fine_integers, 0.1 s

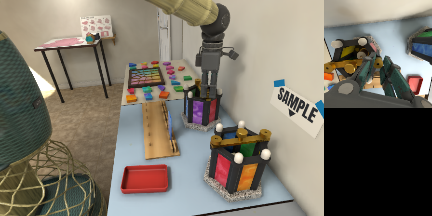R 866 -124 175, 0 -1 -100, -37 -93 1, 22. Camera 650 -689 480, 7 84 -53, 99 -11 -5
86565,-12444,17519,30772,-5945,53,2209

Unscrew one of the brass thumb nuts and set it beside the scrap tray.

86582,-12464,17378,31330,1814,-50,1284
